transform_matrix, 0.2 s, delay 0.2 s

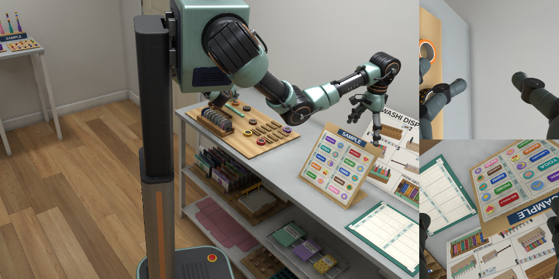R 594 -113 306, 0 0 -100, 0 100 0, 126, tips 0 -75 146, 12 74 147, -12 74 147. L 356 614 138, 58 79 -20, 27 4 96, 69, tips 0 34 145, 12 -71 147, -12 -33 147. Base. Camera -162 -1048 943, 19 82 -55, 98 -20 4
right matrix: -1.000 0.000 -0.002 0.594 0.000 1.000 -0.002 -0.113 0.002 -0.002 -1.000 0.306; gripper: 0.126; thumb: 0.000 -0.075 0.146; index: 0.012 0.074 0.147; middle: -0.012 0.074 0.147
left matrix: -0.771 0.270 0.577 0.356 0.608 0.041 0.793 0.614 0.190 0.962 -0.196 0.138; gripper: 0.069; thumb: 0.000 0.034 0.145; index: 0.012 -0.071 0.147; middle: -0.012 -0.033 0.147
base: 0.000 0.000 0.000

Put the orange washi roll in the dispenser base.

right matrix: -1.000 0.000 -0.001 0.594 0.000 1.000 -0.003 -0.113 0.001 -0.003 -1.000 0.306
left matrix: -0.378 0.596 0.708 0.359 0.633 -0.392 0.668 0.634 0.676 0.700 -0.229 0.112; thumb: 0.000 0.035 0.146
